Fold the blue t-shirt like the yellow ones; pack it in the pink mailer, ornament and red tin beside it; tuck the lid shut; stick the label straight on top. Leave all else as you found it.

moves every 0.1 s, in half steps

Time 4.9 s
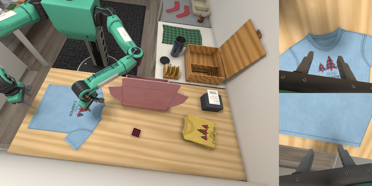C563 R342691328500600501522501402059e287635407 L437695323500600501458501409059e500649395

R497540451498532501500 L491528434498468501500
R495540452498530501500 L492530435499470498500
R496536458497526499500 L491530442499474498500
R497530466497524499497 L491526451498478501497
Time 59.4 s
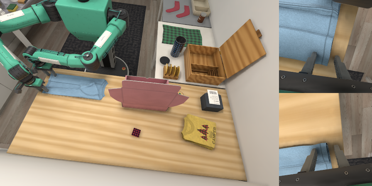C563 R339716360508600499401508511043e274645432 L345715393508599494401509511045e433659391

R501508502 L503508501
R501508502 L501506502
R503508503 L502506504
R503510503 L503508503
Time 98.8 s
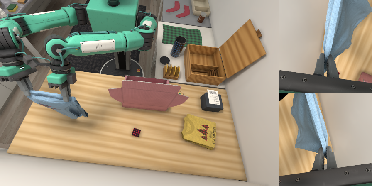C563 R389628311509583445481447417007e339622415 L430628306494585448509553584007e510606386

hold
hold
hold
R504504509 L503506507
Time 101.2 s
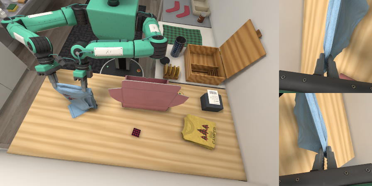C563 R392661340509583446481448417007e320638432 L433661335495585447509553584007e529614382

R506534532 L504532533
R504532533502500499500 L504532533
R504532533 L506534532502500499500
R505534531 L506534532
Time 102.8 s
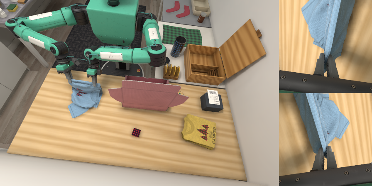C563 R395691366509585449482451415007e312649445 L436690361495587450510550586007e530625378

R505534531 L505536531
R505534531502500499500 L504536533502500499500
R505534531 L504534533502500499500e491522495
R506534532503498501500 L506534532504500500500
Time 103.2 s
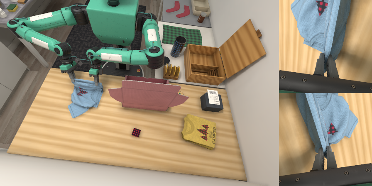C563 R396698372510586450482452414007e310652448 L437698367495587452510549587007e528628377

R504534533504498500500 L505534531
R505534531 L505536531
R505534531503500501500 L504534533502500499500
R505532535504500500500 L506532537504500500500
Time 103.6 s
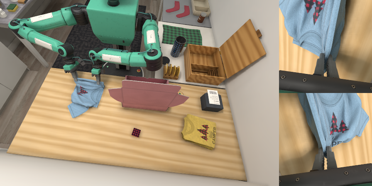C563 R397705378510587452482454413007e309655450 L438705373495588454510547588007e527632376

R506530537504500500500 L506528537506500499500
R508522536504500500500 L505524535
R505518531504500500500 L504518531504500498500
R503514525504498498500 L504512527504500500500
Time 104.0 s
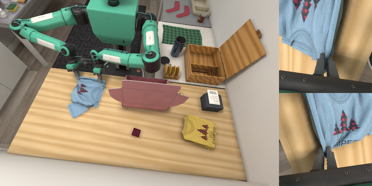C563 R398710385511589455482457411007e309657452 L438710380496590457510544589007e525636376

R502508519504498498500 L505508520504500500500
R503504512e506496489
L502502504
hold
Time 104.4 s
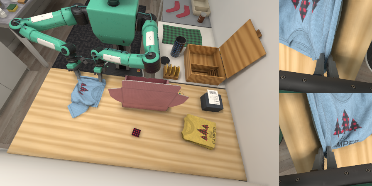C563 R398711387512589456483458411007e308656453 L439711382496591458510542590007e525637376

hold
L502502504
R503500503 L503502503
R505502502 L505502502 B500498500
R509502500 L510500502e509502500 B500497500
R509502500 L510500502 B500496500
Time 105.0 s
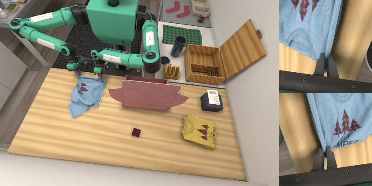C563 R398711386512589456483458411007e308656453 L439711382496591458510542590007e525636376

R512500501 L512500501 B500494500
R516500501 L516502501 B500493501
R518500501 L518502501 B500492501
R520502500 L520502500 B499491500
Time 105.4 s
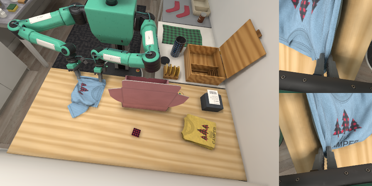C563 R398711386512589456483458411007e306657449 L439711382496591458510542590007e525636376

R522500499 L522500499 B499490500
R522500501 L522500501 B500489500
R526500499 L526500499 B500488500
R528502498 L527502496 B500487500
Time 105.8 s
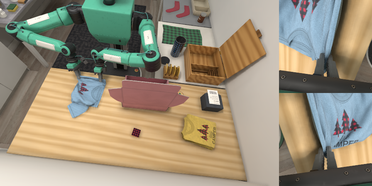C563 R398711387512589456483458411007e305658445 L439711382495591458510542590007e526636377

R529500500 L528502498 B499487501
R530500499 L529500500 B499486501
R532500498 L530500499 B500485500
R532500498 L532500498 B500484500
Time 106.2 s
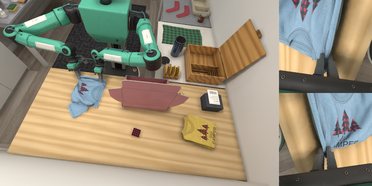C563 R398711387512589456483458411007e303659438 L439711382495591458510542590007e526636379

R531502496 L532502498 B499484500
R534502497 L534502497e539500508 B499484501
R535500499 L535500499 B500483501
R535500499 L534500497 B500483500
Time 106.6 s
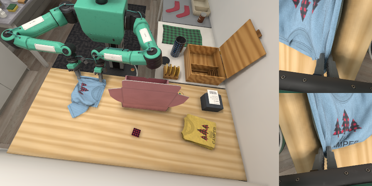C563 R398711386512589456483458411007e301661431 L440711382496591458510542590007e527634382

R534502497500502500500e533504463 L532502498 B500483500
R534502497e530500464 L534502497 B499483500
R535500499e531506468 L534500497 B499483501
R533500500e532508470 L533500500 B499483500
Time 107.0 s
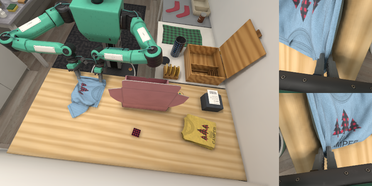C563 R398711386512589456482458411007e300661425 L439711381496591458510542590007e528634386

R533502500 L535502499 B500483500
R532502498 L532504498 B500484500
R532502498 L530502497 B500485501
R530500499 L530500497 B499485501
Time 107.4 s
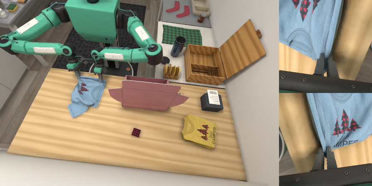C563 R398711386512589456483458411007e300662419 L439711381496591458510542590007e529635389

R529500500 L530500499 B499485500
R529500500 L527500501 B499486500
R526502499 L524502500 B500487500
R524502500 L523502498 B500488501
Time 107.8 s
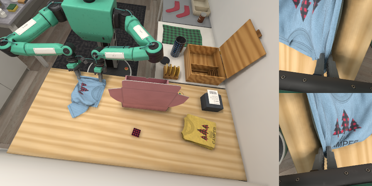C563 R398711387512589456483458411007e300663416 L439711382496591458509542590007e530635394

R522502501 L523502498 B500489501
R520500500 L521502502 B500490500
R518500501 L519502502 B500491500
R516502501 L515500500e512500508 B499492500
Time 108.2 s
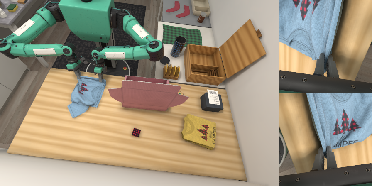C563 R398711386512589456483458411007e300663413 L440711382496591458509542590007e531635397

R516502501 L513500500500502500500 B499493500
R512500501 L510500502 B500494500
R509500500 L509502500 B500495500
R507502501 L506502499 B500496500
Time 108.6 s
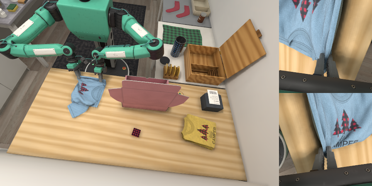C563 R398711386512589456483458411007e300663412 L439711382495591458510542590007e531635399

hold
R502500504 L502500504
hold
hold
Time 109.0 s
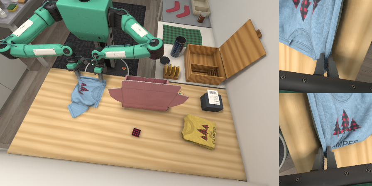C563 R398711386512589456483458411007e300663411 L440711381495591458510542590007e531635400

hold
hold
hold
R498494501 L499494503
R498484501 L498484501
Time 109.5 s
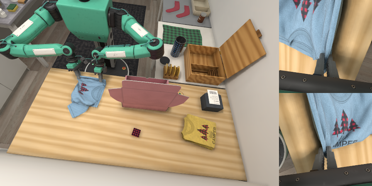C563 R398710386512589456483458411007e300663412 L440710381495591458510542590007e531634400

R496474502502500499500 L497474499502500499500
R496466502504500500500 L496466500504500500500
R496458500 L496458500504500500500
R496452500504500500500 L496452500504500498500
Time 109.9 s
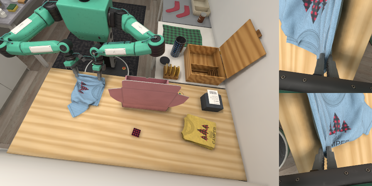C563 R397702386512590458483461410007e299659411 L439701381495592461510540591007e532630401

R495450503 L495448503504500498500
R497448503503500501500 L495448503
R497448503 L498448501502498499500e498476505
R499448503 L498448501e498476505
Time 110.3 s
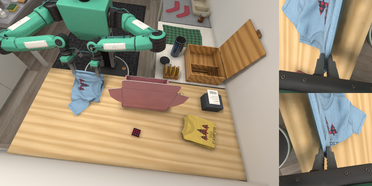C563 R397690386512591460483462409007e299652411 L438690380496593462510538592007e532624403

R500448504 L497448503e500480504
R501448506 L499448507e501480506
R500448509 L502448508
R501448511 L501448511
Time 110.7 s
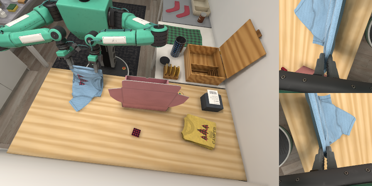C563 R397678387512591460483462409007e299645411 L438678382496593462510538592007e532617406

R501450513 L500448513
R502450514 L500450513
R500450515 L500450515
R501450517 L501450517
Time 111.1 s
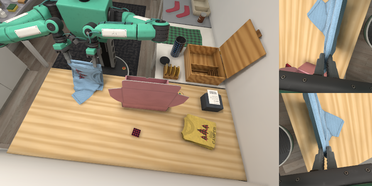C563 R397667389512591460483462409007e301638410 L439667384496593462510538592007e533612409

R501450517e497476503 L501450517
R501450517 L500448515
R501450517 L499448516e498484505
R501450517 L501450517e497482508
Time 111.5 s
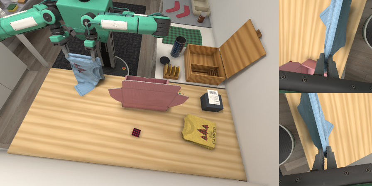C563 R397656392512591460483462409007e302630411 L439656387496593462510538592007e534607412

R499448518 L501450517
R502450519e498466510 L499450518498500501500
R502450519498500501500e493452519 L499450518
R500450520e497460517 L502450519497500499500
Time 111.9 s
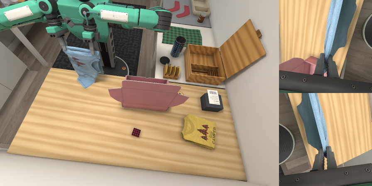C563 R398645396512591459483462409007e303619414 L439645391496592462510539592007e534602416

R500450520498500501500 L500450520497500499500
R502454519498500501500 L500452520
R501470517 L501470517
R500490513502500499500 L501490513502500499500
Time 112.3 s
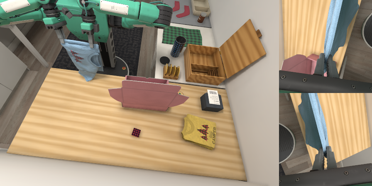C563 R398637399512590459483461409007e304612416 L440637394496592461510539591007e534598419

R500520509506500499500 L500520509506500499500
R499544507508498498500 L499544507509500500500
R500556504511498499500 L498556505511500499500e497530475
R501556506511498499500 L499556507511500499500e495528476
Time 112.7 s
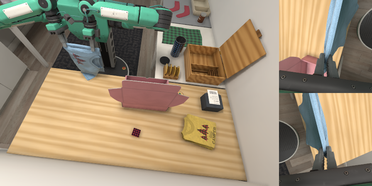C563 R398646400513593465484468407007e303617414 L440646395496594467510533594007e534601417

R500554509511498499500 L500554509510500498500e495530474
R500554509513498499500 L501554506513500499500e495534474
R500554504513498499500 L500554504513500499500
R500552500513498499500 L498552501513500499500
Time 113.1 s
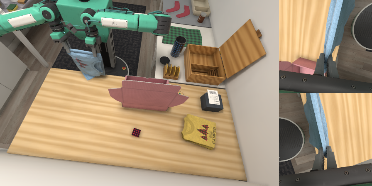C563 R398658400514596474485476404007e302625413 L440657395497597476511525596007e534605413

R500550491513498499500 L498550492513500499500
R497544479513498499500 L497544479513500499500
R496538471513498499500 L496540471513500499500
R496536467511498499500 L496536467513500499500
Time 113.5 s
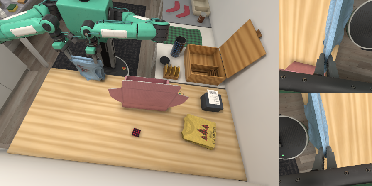C563 R398667395515597484486486402007e300634412 L439667390498599486511514598007e533612409

R497534464510498498500 L495534465511500499500
R497532464510498498500 L495532465508500498500
R496534467511498499500 L496534467510500498500e479526474
R496536469509498500500 L496536467510500498500e479526474
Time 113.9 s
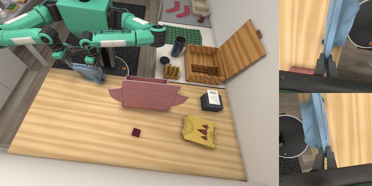C563 R397675387516598492488494401007e299641411 L438674382500600494511506599007e530617405

R496536469508498498500 L496538467509500500500e479530474
R496536469510500498500 L496538469509500500500
R496538467510500498500 L496538469508500498500
R498538468508498498500 L496536467508500498500
